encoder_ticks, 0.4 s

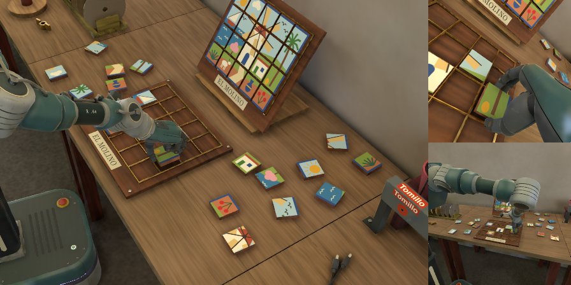R joints 44 82 -85 106 34 -21 51, 438 -359 866, 0 1 -100, 99 16 0, 53, tips 16 12 125, 24 80 125, 7 80 125, -10 43 56, -22 41 51. Torso joints 807. Base. Camera 203 -1277 1848, 27 65 -71, 93 -37 1
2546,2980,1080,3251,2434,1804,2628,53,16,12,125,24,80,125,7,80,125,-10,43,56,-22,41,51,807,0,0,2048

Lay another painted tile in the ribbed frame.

2530,2961,1078,3219,2422,1830,2626,38,17,27,123,23,73,125,6,74,124,-10,43,56,-21,41,52,807,0,0,2048
